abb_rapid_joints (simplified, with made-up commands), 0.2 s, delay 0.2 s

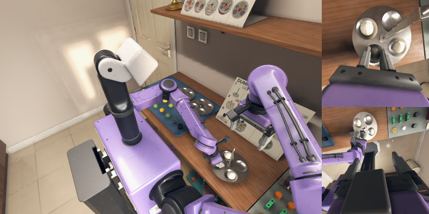R joints 151 54 67 112 0 -130 103, 369 -209 398, 0 0 -100, 0 -100 0, 94. L joints 91 5 76 107 36 87 61, 402 -114 69, 39 -16 -91, -38 -93 0, 29. Torso joints 769. Base. Camera -27 -378 863, 36 66 -66, 83 -54 -10
T_ROB_R: MoveAbsJ [151.2,53.8,67.2,112.2,-0.5,-130.3,103.4], v10, fine, tool0;
T_ROB_R: g_MoveTo 94.0;
T_ROB_L: MoveAbsJ [90.7,4.9,75.7,106.8,35.5,87.2,61.4], v10, fine, tool0;
T_ROB_L: g_MoveTo 29.5;
Set_torso [769.1];
Set_base [0.0,0.0,0.0];

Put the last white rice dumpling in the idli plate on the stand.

T_ROB_L: MoveAbsJ [90.3,4.7,75.3,106.5,35.1,86.8,61.6], v10, fine, tool0;
T_ROB_L: g_MoveTo 42.5;
